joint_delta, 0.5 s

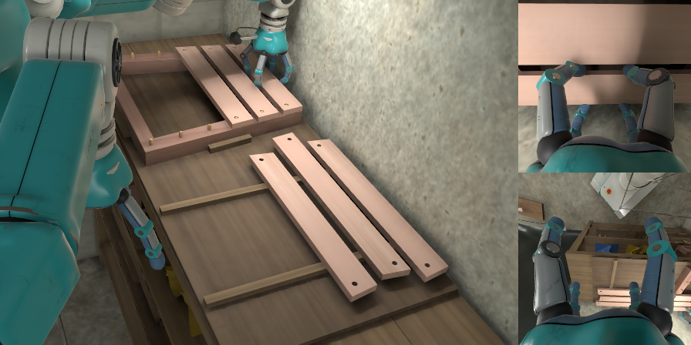R joints 92 21 -62 112 96 -100 20, 290 12 1060, 0 0 -100, 0 100 0, 126, tips 0 -73 123, 72 0 123, 0 72 123, -72 0 123. L joints 38 80 -70 20 120 -74 -60, 275 820 863, -3 1 -100, -100 7 3, 70, tips 0 42 123, 42 0 123, 0 -41 123, -41 0 123. Torso joints 469. Base. Camera 543 -377 1508, -17 78 -60, 96 28 9

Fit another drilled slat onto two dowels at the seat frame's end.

R500499500499500500500500 L507489499477496493490502t500502500i502500500m500498500r498500500 B500500500
